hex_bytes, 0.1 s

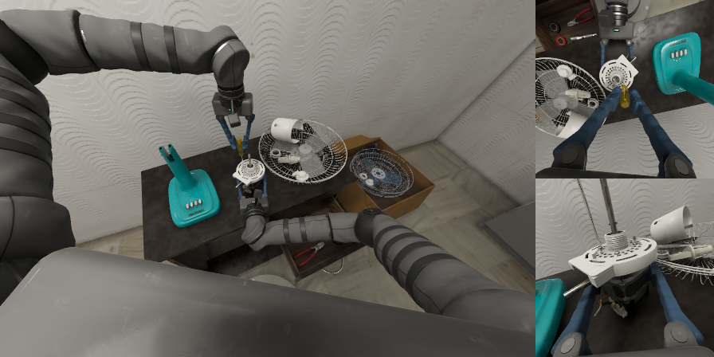R -67 597 433, -13 11 99, 99 3 13, 92. L -91 405 427, -1 100 -1, -100 -1 1, 13. Camera 942, 0 81 58, 100 0 0

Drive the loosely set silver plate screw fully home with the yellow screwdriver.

80080080080080080055A7FE80680180380481FFFF
